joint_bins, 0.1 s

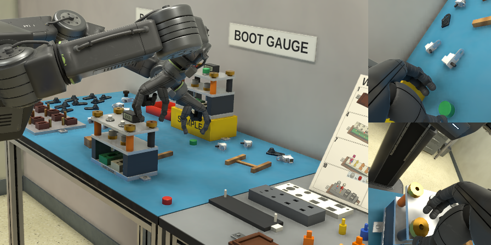R joints 110 25 -117 85 148 -81 -104, 454 -66 153, 0 0 -100, -86 52 0, 34, tips 13 16 105, 20 63 105, 6 63 105, -8 34 55, -18 33 50. L joints 96 16 -125 58 98 -31 25, 699 95 43, 0 0 -100, -94 35 0, 38, tips 13 -14 104, 20 -64 105, 5 -65 105, -8 -34 56, -18 -33 50. Torso joints 652. Base. Camera -308 -1333 549, 54 80 -27, 83 -55 4

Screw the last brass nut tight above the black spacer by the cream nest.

127 128 128 128 127 129 127 89 128 130 128 128 126 128 128 126 128 128 128 128 128 128 128 128 128 128 128 128 128 128 119 128 128 128 128 128 128 128 128 128 128 128 128 128 128 128 128 128 128 128
